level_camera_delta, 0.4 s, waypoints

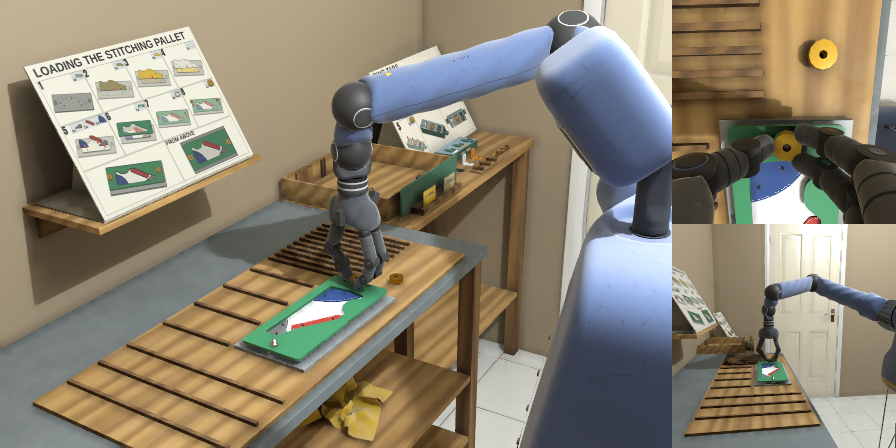R 13 767 1542, 0 100 0, 78 0 -62, 17, tips 0 -21 176, 15 19 177, -15 19 178. Base. Camera 826, -1 39 92, 100 3 0

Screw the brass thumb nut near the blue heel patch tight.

R502500501500587500485t500510496i500494498m500494498 B500500500
